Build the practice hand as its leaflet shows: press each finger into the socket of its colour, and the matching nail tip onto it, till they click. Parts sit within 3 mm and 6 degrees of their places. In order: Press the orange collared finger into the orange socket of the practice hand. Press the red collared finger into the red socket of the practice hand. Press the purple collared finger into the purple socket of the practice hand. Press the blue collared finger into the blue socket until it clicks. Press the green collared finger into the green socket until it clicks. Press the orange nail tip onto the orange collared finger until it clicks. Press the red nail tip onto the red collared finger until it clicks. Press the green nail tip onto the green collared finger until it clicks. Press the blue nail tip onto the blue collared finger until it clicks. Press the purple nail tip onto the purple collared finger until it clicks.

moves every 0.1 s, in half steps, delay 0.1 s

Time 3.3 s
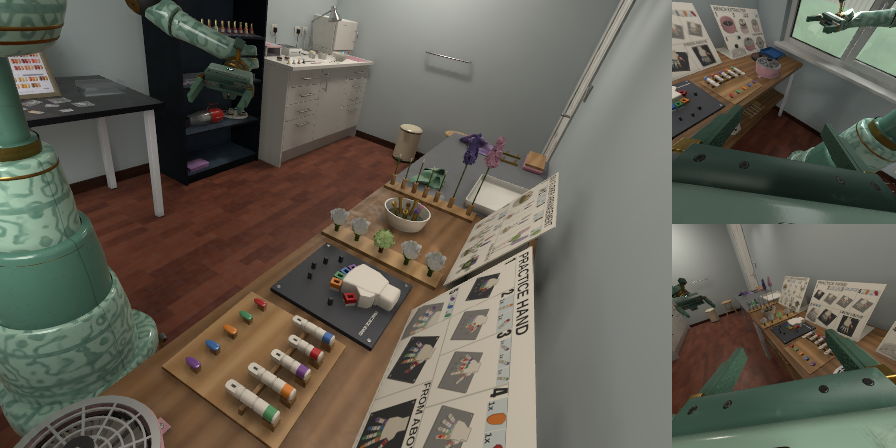C531 R401551332583520552554494416110e297512337 L435563468490537408400497509110e372518526

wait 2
R500498500 L500498500
Re497504499 Le498506504
hold
Re493508497 Le497512507
Re492510495 Le495514508
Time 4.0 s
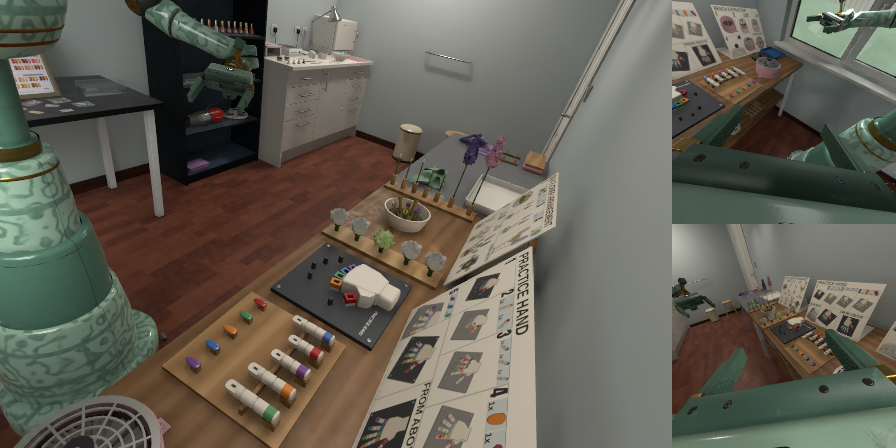C531 R401551332583520552554494416110e297513337 L435563468490537408400497509110e372519526

Re492514495 Le497516509
Re492512495 Le497516509
Re490514495 Le497518509
Re490518495 Le496520512
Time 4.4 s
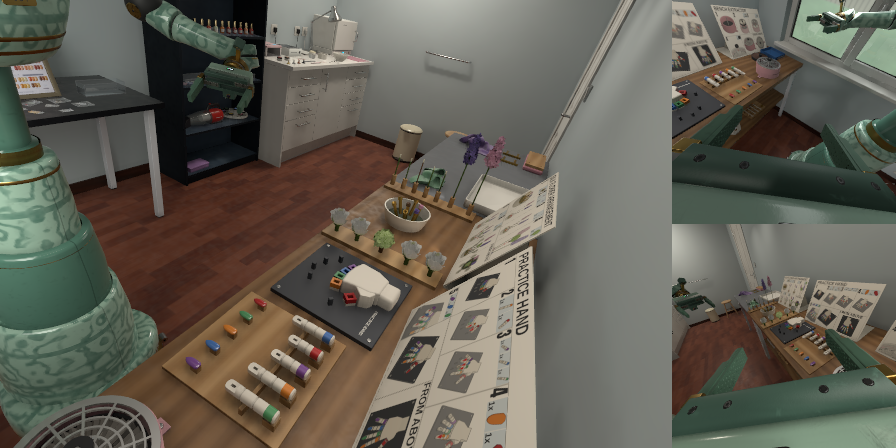C531 R401551331583520552554494416110e295515336 L435563468490537408400497509110e371522528

Re490520495 L500498500e497522514
Re490520492 Le497524514
R500498500e490520492 Le497526514
Re490522492 Le497528514
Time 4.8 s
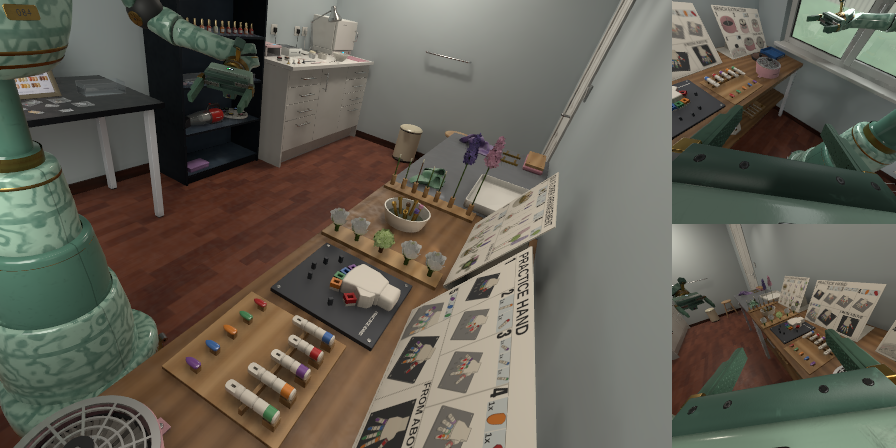C531 R401551332583520552554494416110e293521334 L435563468490537408400497509110e370528531

Re489524490 Le498528516
Re489524490 L501498502e499530517
R499498498e489526490 Le501530516
Re489526490 Le501530516
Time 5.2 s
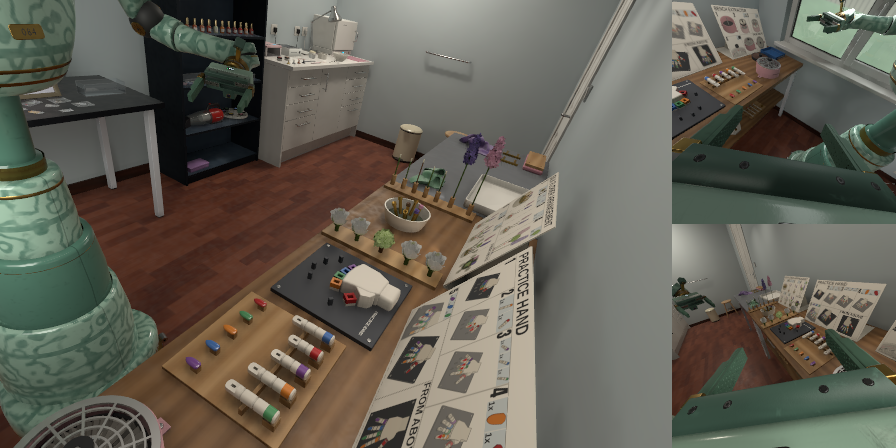C531 R401551332583520552554494416110e291524332 L435562468490537408400497509110e370533534

R500498500e491526489 L500498500e501530516
Re491526489 Le501530516
Re492526491 L502498499e504530517
Re493526490 Le504530517
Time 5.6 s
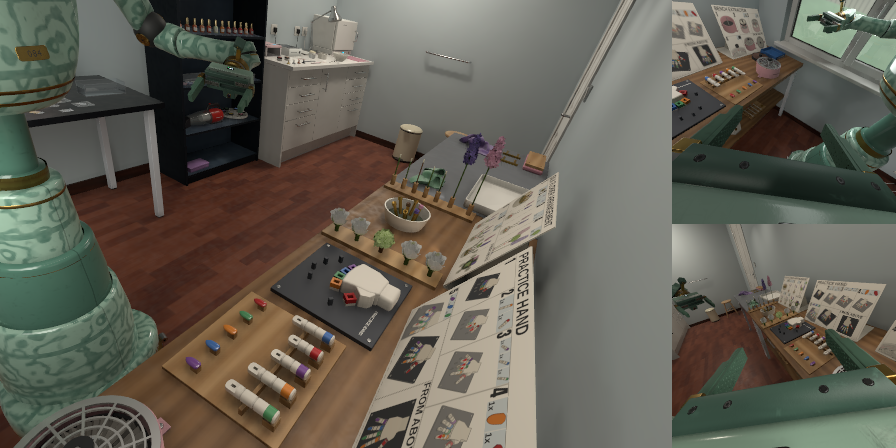C531 R401551331583520552554494416110e289530330 L435562468490537408400497509110e370539538

Re493526490 Le504530517
Re493526490 Le505530516
Re495526489 Le505528516
Re496526491 Le505528516
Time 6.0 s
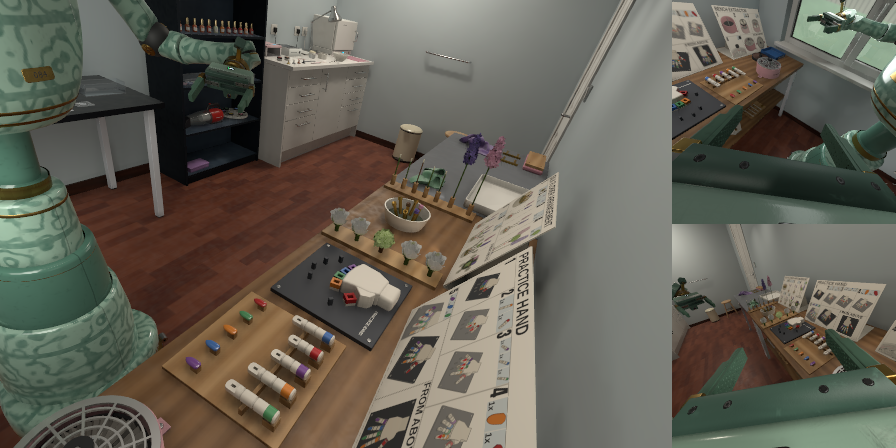C531 R401551332583520552554494416110e287535328 L435562468490537408401496509110e372546541

Re496526491 Le507528515
Re496526491 L503498501499500498500e507528515
R499498498e498526489 Le509526513
Re499526491 Le509526513
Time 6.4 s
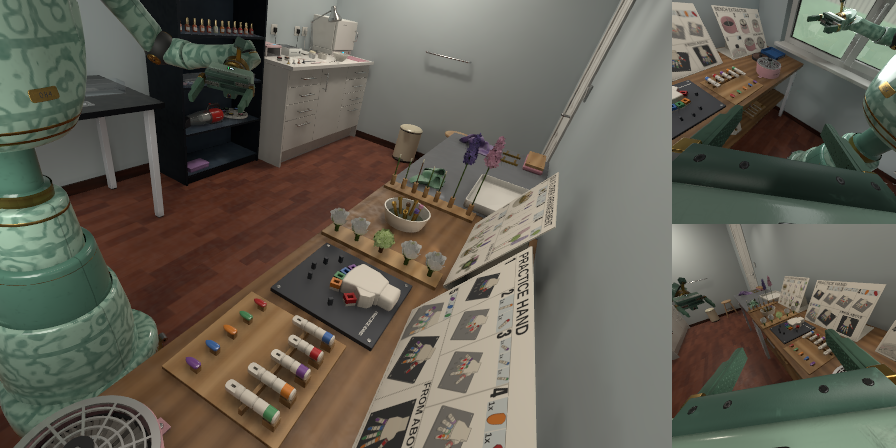C531 R401551332583520552554494416110e286541325 L435562468490537408400497509110e373552544

R500500500e499526491 Le509526513
Re499528491 Le509526513
Re501528490 Le510526512
Re502528492 Le511526514
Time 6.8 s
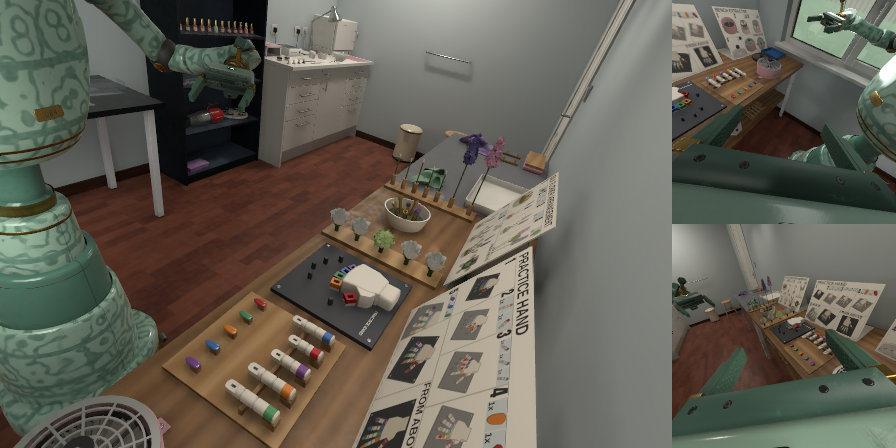C531 R401551331583520552554494416110e286546323 L435562468490537408400497509110e375557547

Re502528492 Le511526514
Re502528492 Le513524513
Re503528491 Le512524511
Re505530492 Le512524511
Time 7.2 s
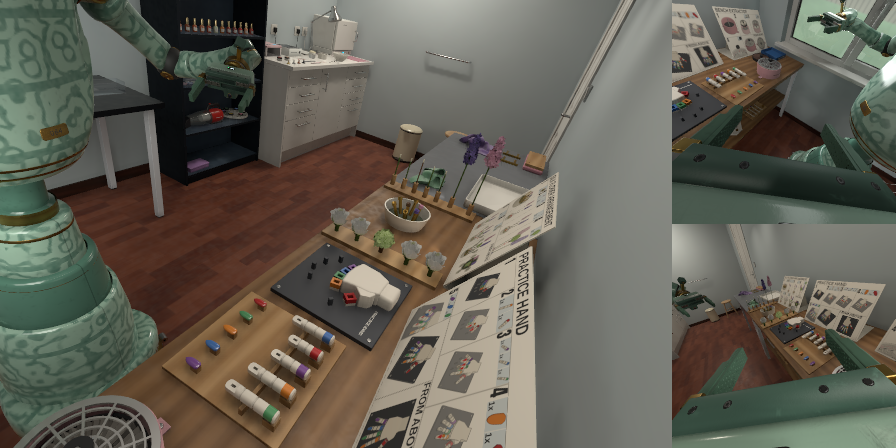C531 R401551332583520552554494416110e286553321 L435562468490537408400497509110e379564550

R500500500e505530492 Le514524510
Re506530491 Le514522510
Re506530491 Le514522510
Re507528493 Le514520510
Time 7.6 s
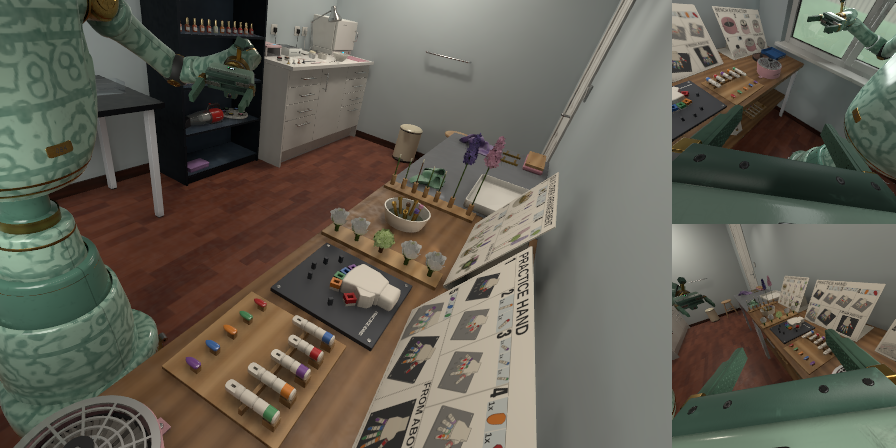C531 R401551332583520552554494416110e287560319 L435562468490537408401497510110e382568553

R500500500e506524494 Le512518507
Re506520494 Le510516505
Re507520496 L500500500e509514506
Re505518497 Le508512505
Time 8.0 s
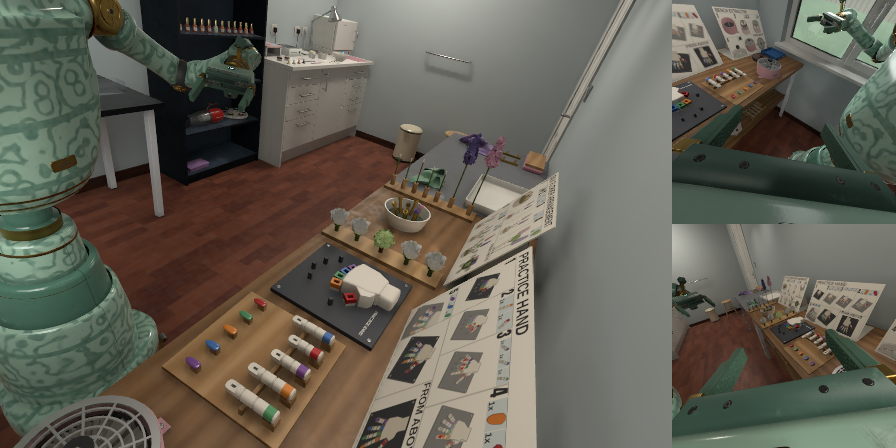C531 R401551332583520552554494416110e288563318 L435562468490537408401497510110e384571554

Re505514497 Le506510506
Re505512497 Le505508504
Re503512498 Le505508504
R500502500
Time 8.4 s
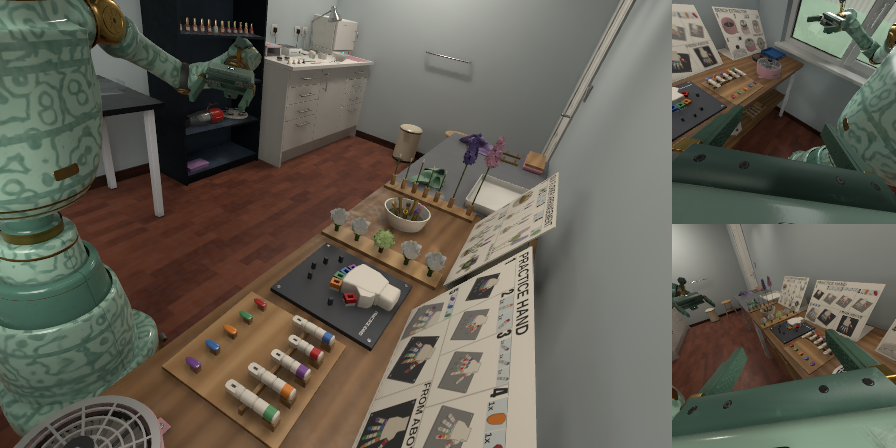C531 R401551332583520552554494416110e289566317 L435563468490537408401497510110e386573555

Re502506499 L500502500e501506502
Le501506502
R500500500
hold
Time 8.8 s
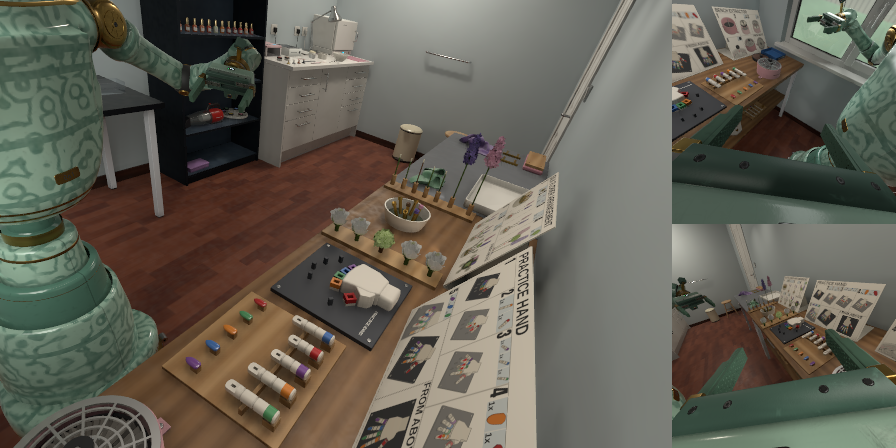C531 R401551331583520552554494416110e290568317 L435563468490537408401497510110e387574555

hold
L500500500
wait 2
B502500498
B506501493
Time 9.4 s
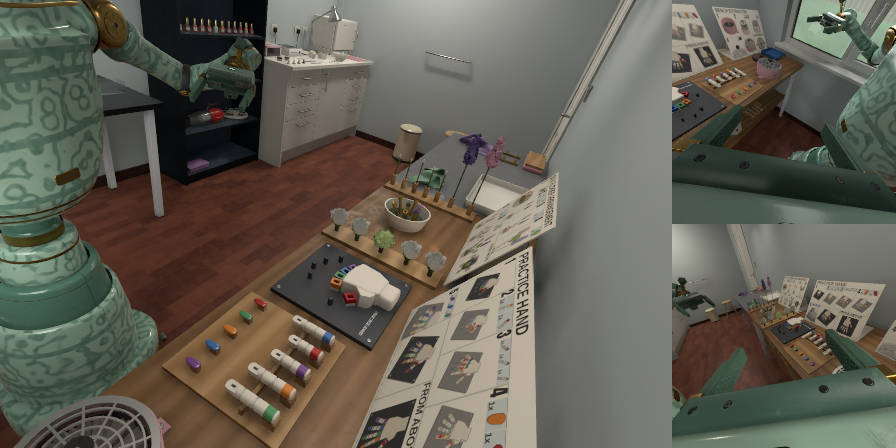C531 R401551331583520552554494416110e290568317 L435563468490537408401497510110e387574555

B510502488
B515502482
B520502477
B524503472
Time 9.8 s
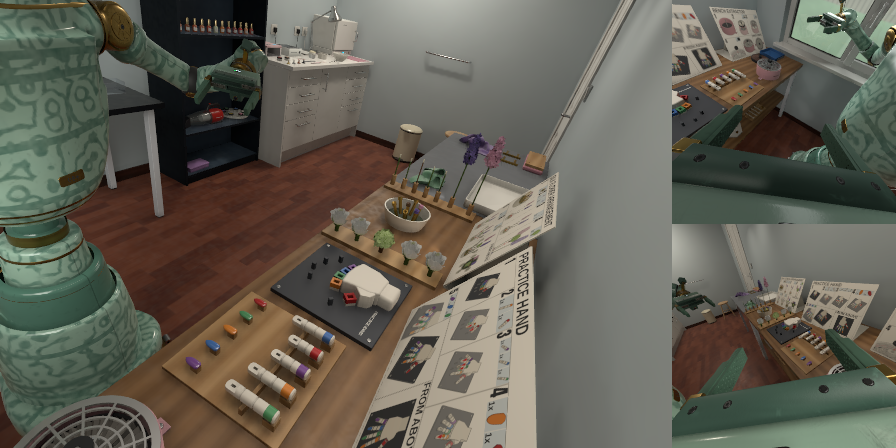C531 R402551329585520549551494414110e290568318 L440563464487537408401497513110e395574553

B527503468
B529503465
B532504463
B534504461
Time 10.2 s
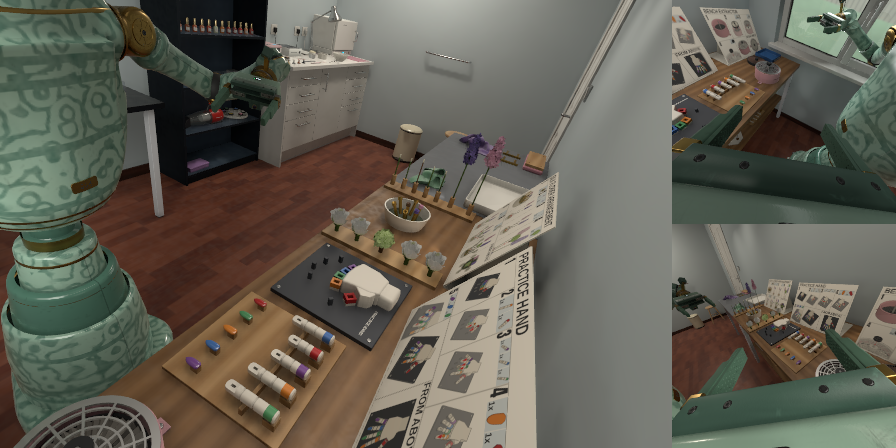C531 R403551321589520541543494410110e290568320 L453563452478537410403497522110e416574545

B534504459
B534504459
B534503461
B533503462
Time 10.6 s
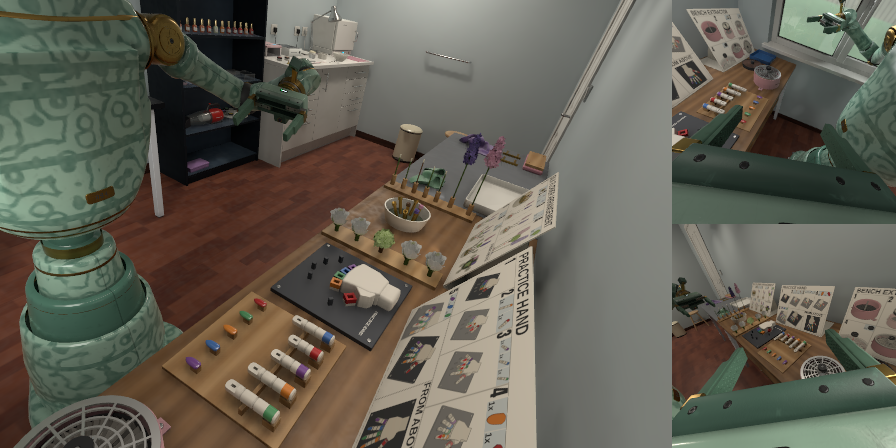C531 R403551310594520529530494405110e291568325 L470563433466537414406497535110e449574528

L498500499500498500500 B531504464
B527504468
B524503471
B520502476
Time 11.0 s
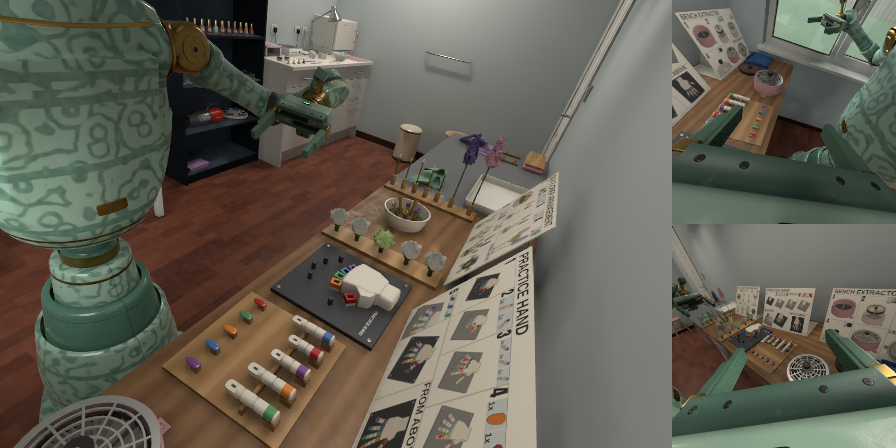C531 R402551302596520520521494402110e292568327 L481563418459537417410497543110e465574517

B517502481
B512501487
B507501492
hold
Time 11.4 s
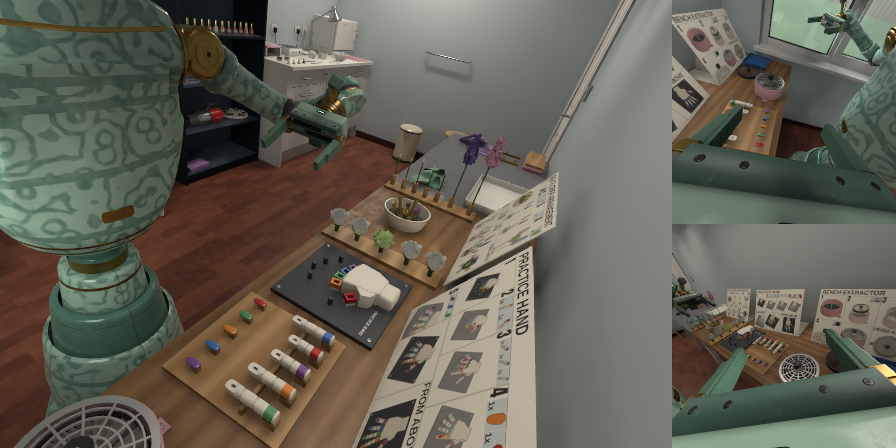C531 R401551297597520514515494401110e293568328 L487563408454537419413497548110e478574508

hold
hold
hold
hold
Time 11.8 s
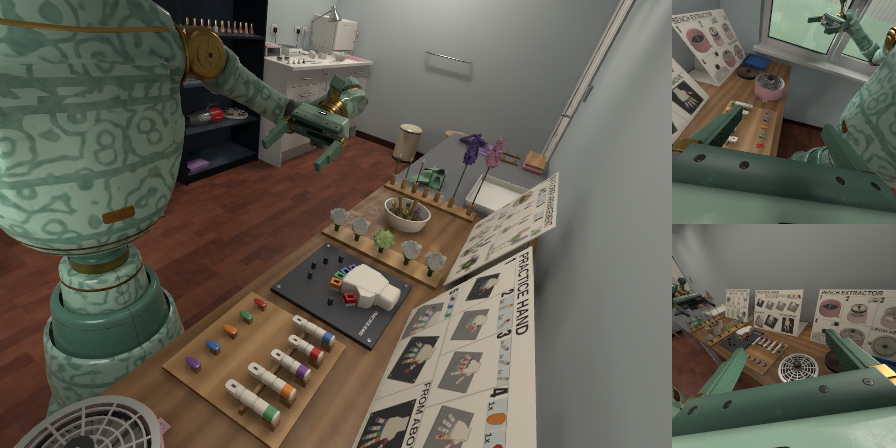C531 R401551297597520514515494401110e293568328 L487563408454537419413497548110e478574507

E513498
E540493
E574487
E605481
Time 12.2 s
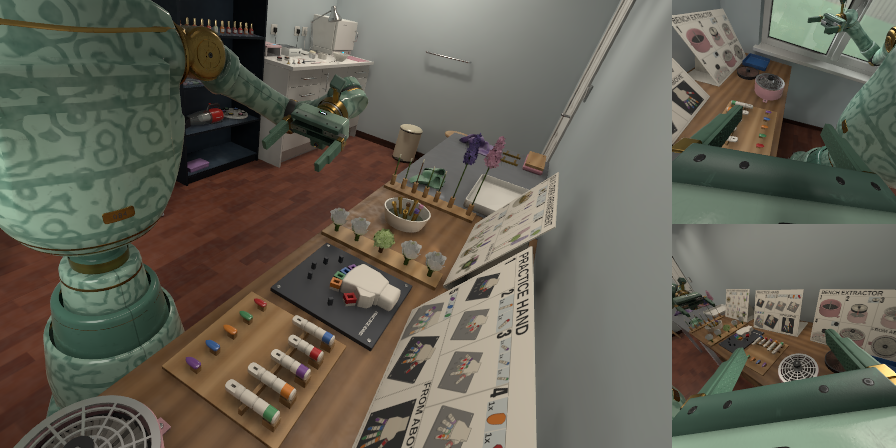C531 R401551297597520514515494401110e293568328 L487563408454537419413497548110e478574507

E624478
E628477
E614480
E586484
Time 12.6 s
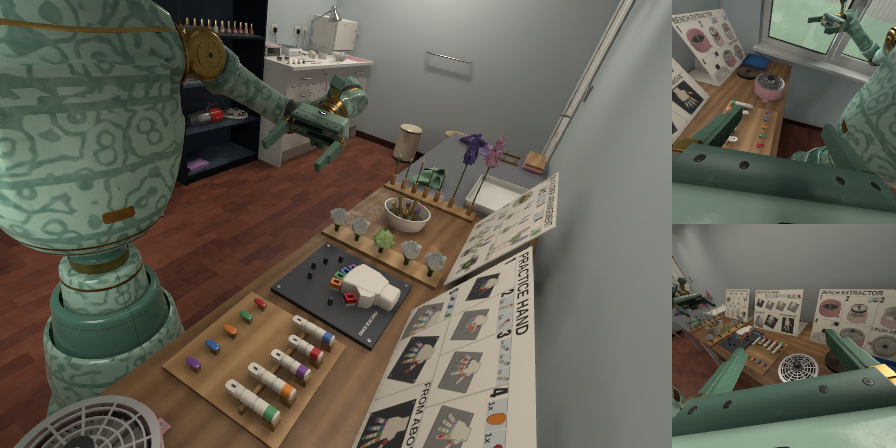C531 R401551297597520514515494401110e293568328 L487563408454537419413497548110e478574507

E551491
hold
hold
hold
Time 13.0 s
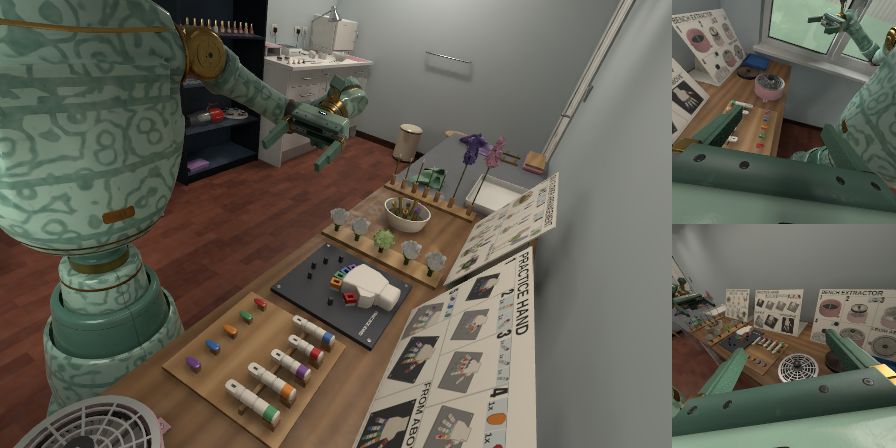C531 R401551297597520514515494401110e293568328 L487563408454537419413497548110e478574507

hold
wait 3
L500500500500500498500
L504504497497502492500
L505510493494506487500
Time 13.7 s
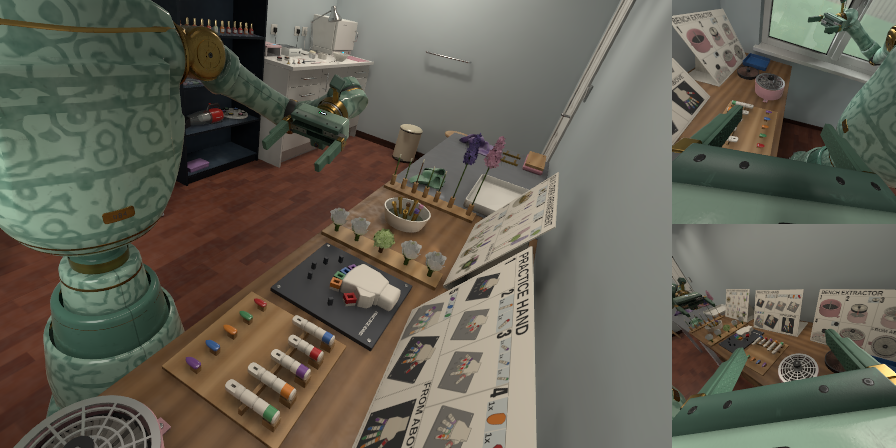C531 R401551297597520514515494401110e293568328 L487563408454538419413498549110e478574507

L508516489493508481500e504508487
L510520484490510473500e506508485
L511526482489512467500e507512481
L513530478486516462500e508516474
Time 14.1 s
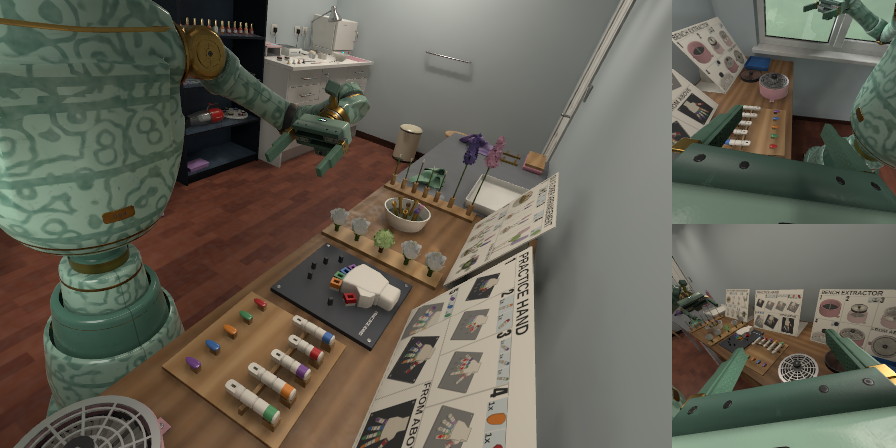C531 R401551297597520514515494401110e293568328 L489567405455540420417516554110e478576505

L514534471485520456500e509518470
L513538468484524450500e510518464
L512542464483528446500e512518460
L511546458482532440500e511518456
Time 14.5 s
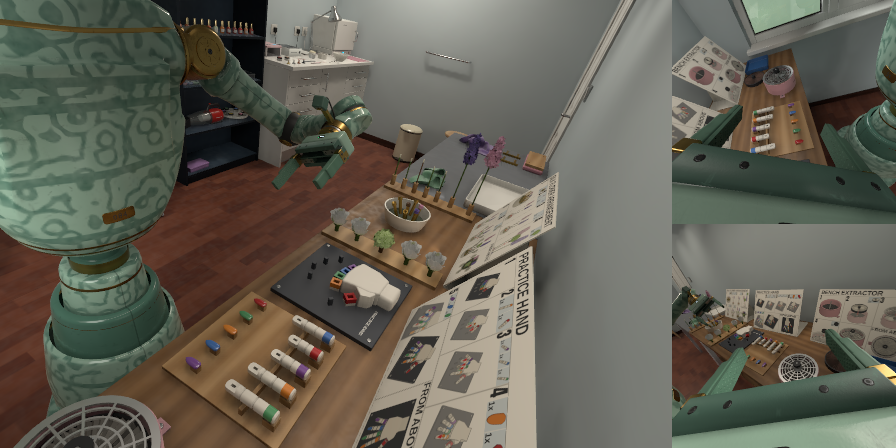C531 R401551297597520514515494401110e293568328 L492575398457545422438548562110e480580498

L509548452482536436500e512516451
L506548448483542430500e516514447
L506548446482546426500e517512445
L503548443482552424500e517510439
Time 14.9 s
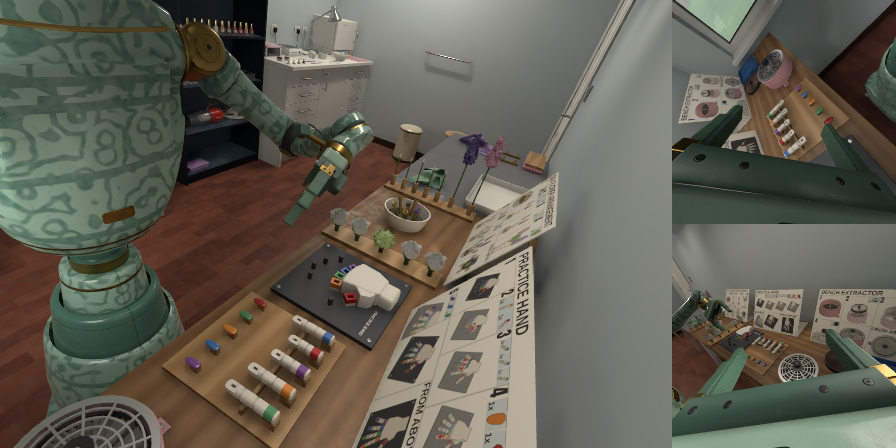C531 R401551297597520514515494401110e293568328 L493585388459555427488576564110e483584488

L500548439483558422500e516504435
L498546438485564419500e516500433
L498544438487568417500e517496428
L498538438489572417500e515492429
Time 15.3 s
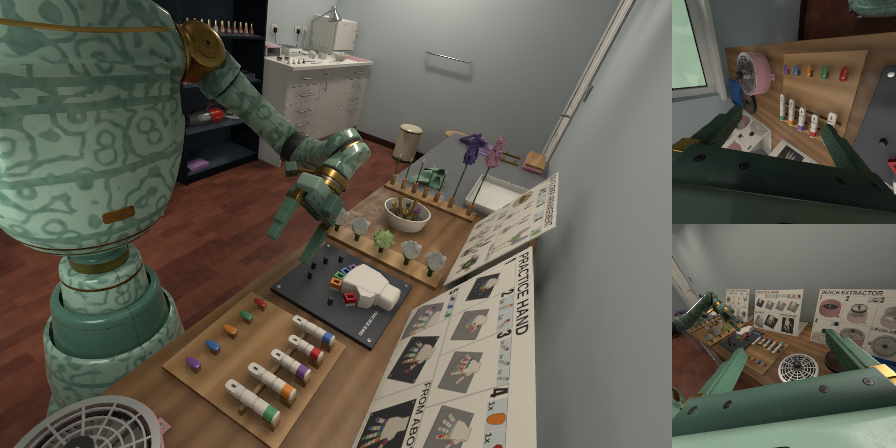C531 R401551297597520514515494401110e293568328 L493595375464568437558570543110e487585473

L498534438491578416500e515488427
L498530439495582416500e513482427
L501524443497584417500e511478429
L505516444501586419500e509474430
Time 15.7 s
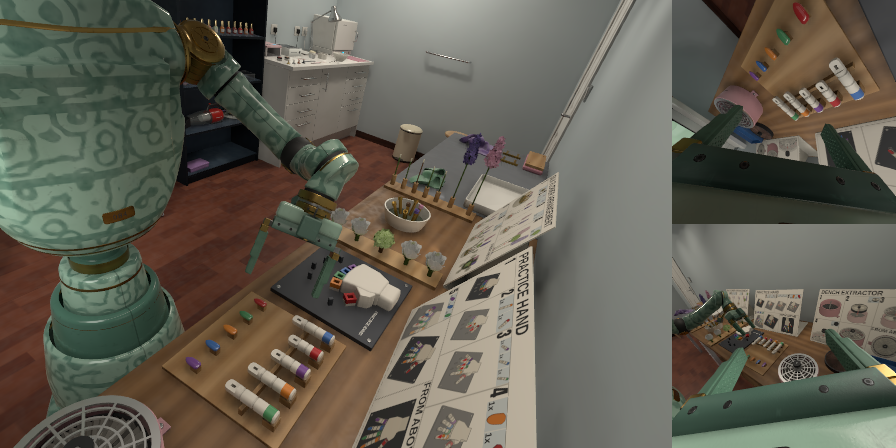C531 R401551297597520514515494401110e293568328 L493603361477583449597520490110e489582458

L508512448505584420500e507472432
L511504452510584423500e504470435
L513496455515582427500e502468439
L515490457517578430500e499468443
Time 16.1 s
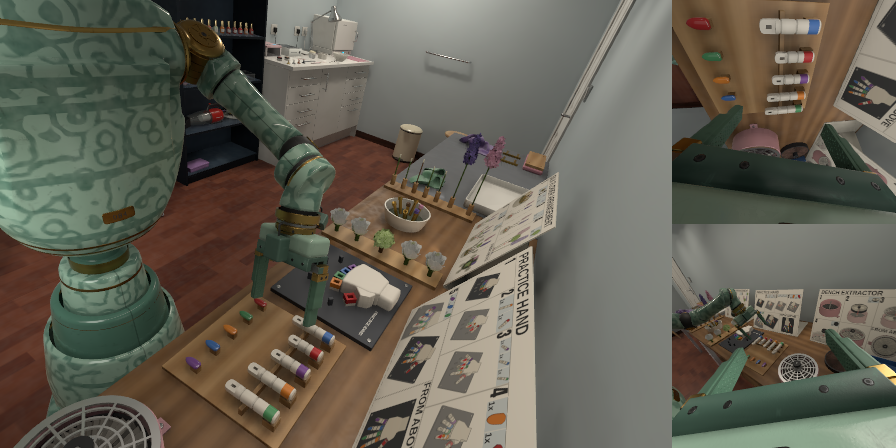C531 R401551297597520514515494401110e293568328 L495605349503592462561468428110e491575440

L516486461520572434500e498468450
L517480465520568438500e497468454
L517476467523562442500e495468458
L515474469524556446500
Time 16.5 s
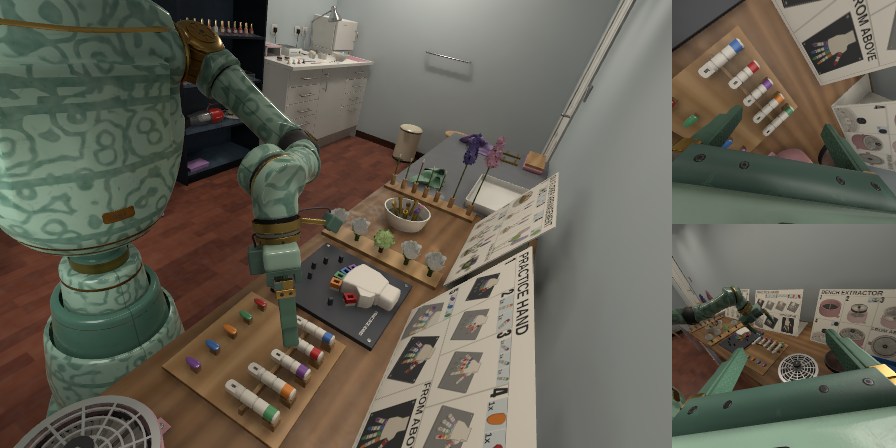C531 R401551297597520514515494401110e293568328 L499602342525591467508464407110e490569431

L514474473523548452500
L515474477522540458500
L513474482520534462500
L508478485517528469500
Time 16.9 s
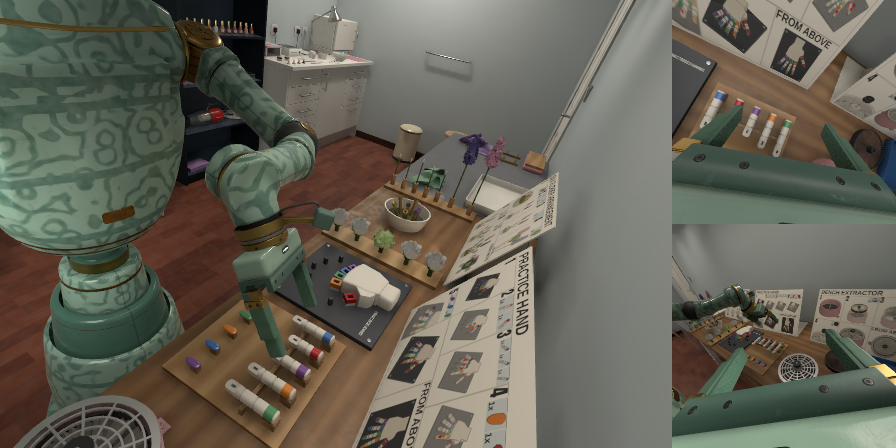C531 R401551297597520514515494401110e293568328 L502597336545584470466485407110e489563424

L506484489513520478500
L505486491508514487500
L501492496505508493500
L500496500501502496500
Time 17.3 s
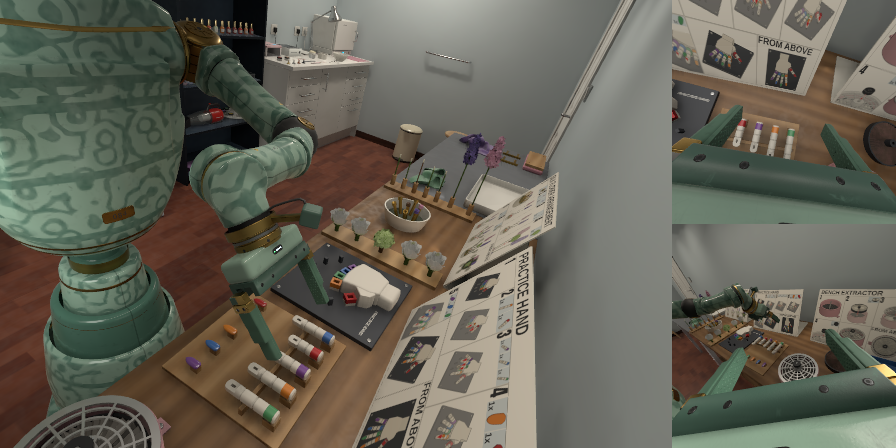C531 R401551297597520514515494401110e293568328 L503594334553579470452499412110e489560421

hold
hold
L500502502
L500516502
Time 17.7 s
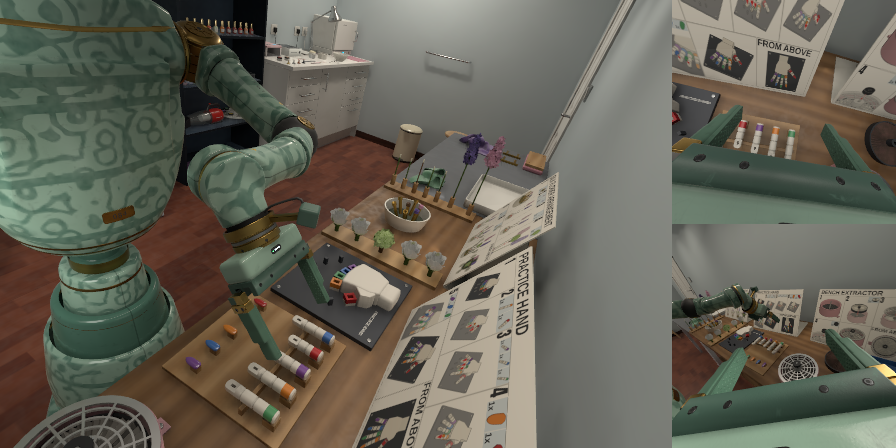C531 R401551297597520514515494401110e293568328 L503594334554579470452500412110e488560420

L500534500
L500554500
L498566500
L498558502
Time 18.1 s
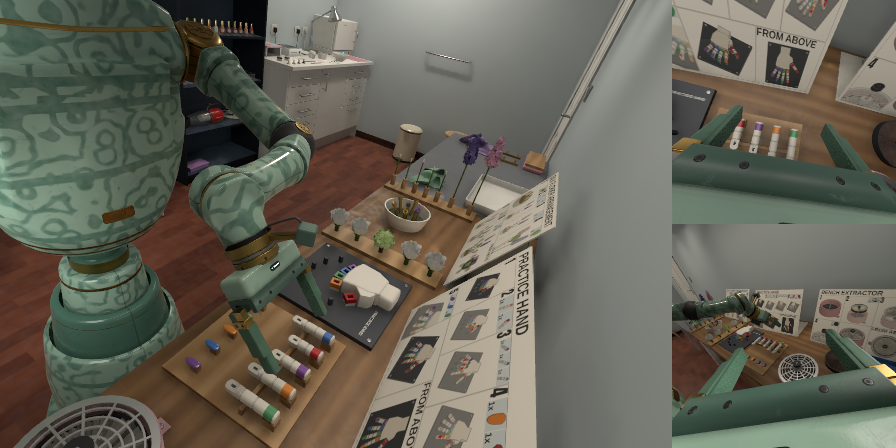C531 R401551297597520514515494401110e293568328 L503604334554579471452500412110e487564421

L500540502
L500524502
L498514500
hold
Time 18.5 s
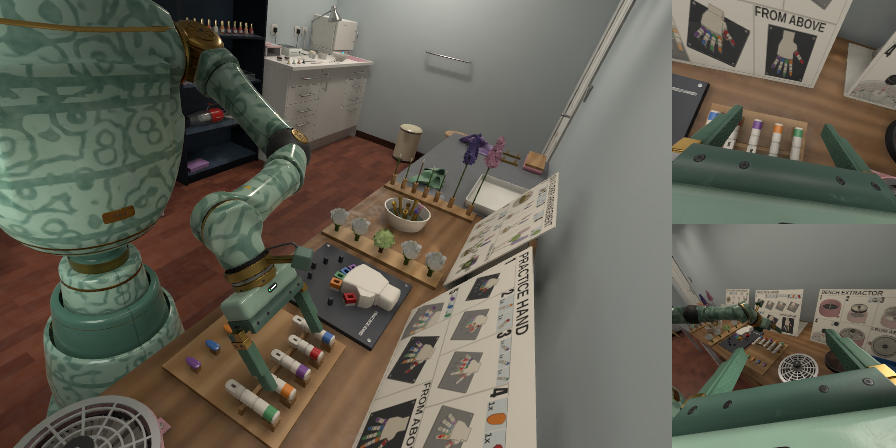C531 R401551297597520514515494401110e293568328 L503611334554579470452500412110e486567422

L500502500
hold
hold
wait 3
L487508508500500500460
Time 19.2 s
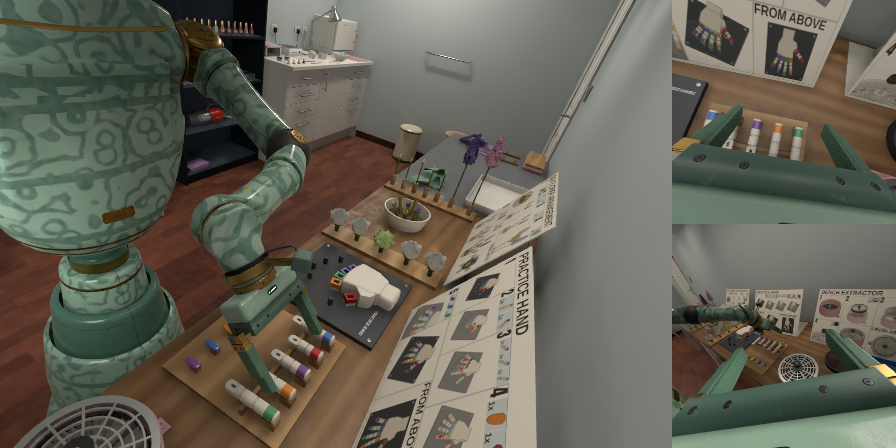C531 R401551297597520514515494401110e293568328 L503611334554579470452500412110e486567422

L478520512500500500460
L483530509500500500460
L494538503500500500460
L498540502500500500460
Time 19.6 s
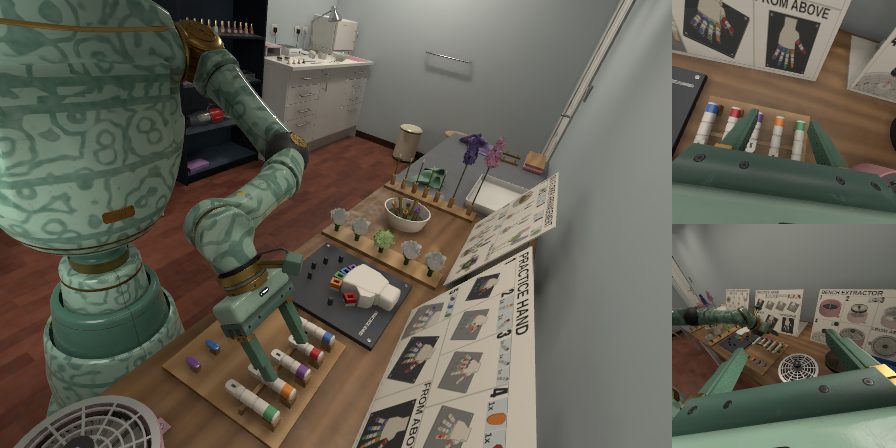C531 R401551297597520514515494401110e293568328 L500615335554579470452500412069e485570423

L498540502
L500538500
L500538500
L498540500
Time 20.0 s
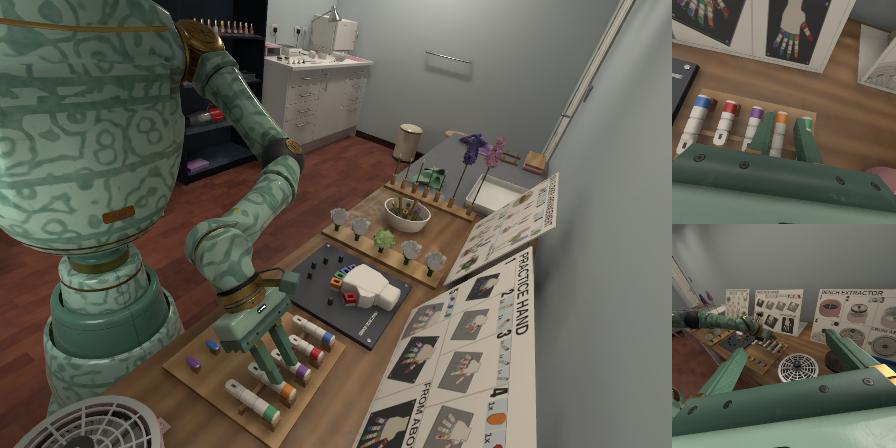C531 R401551297597520514515494401110e293568328 L500624335554579471452500412029e483573423

L498538502
L500528502
L500518502
L498510500
